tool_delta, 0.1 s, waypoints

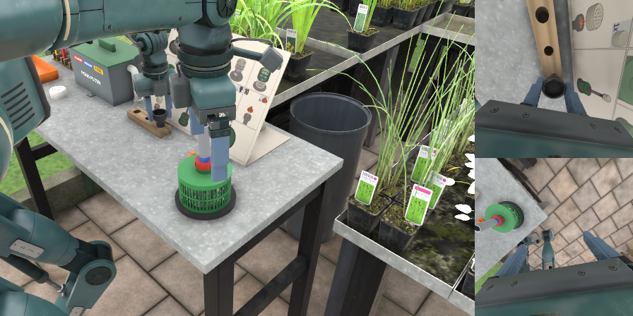R -35 332 486, 0 100 0, 32 0 -95, 110. L -201 568 988, 0 100 0, 91 0 41, 41. Base. Camera 1409, 1 58 81, 100 -2 0

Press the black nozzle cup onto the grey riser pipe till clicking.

L495501462501500500489 B500500500
